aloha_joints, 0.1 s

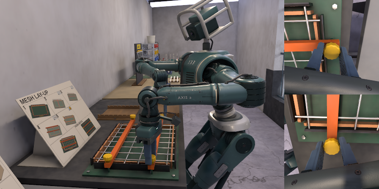R joints 93 3 -95 112 -88 85 -164, 282 67 63, 0 0 -100, 100 6 0, 31. L joints 37 90 -39 101 89 -88 165, 370 500 62, 0 0 -100, 44 90 0, 31. Torso joints 313. Base. Camera 411 1190 436, -3 -97 -22, -100 4 -5
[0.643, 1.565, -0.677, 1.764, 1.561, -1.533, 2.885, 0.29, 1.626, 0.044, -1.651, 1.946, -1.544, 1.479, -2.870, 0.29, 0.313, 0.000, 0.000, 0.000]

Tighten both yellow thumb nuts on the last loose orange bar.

[0.644, 1.563, -0.677, 1.768, 1.561, -1.535, 2.892, 0.00, 1.626, 0.045, -1.651, 1.945, -1.546, 1.478, -2.871, 0.00, 0.313, 0.000, 0.000, 0.000]
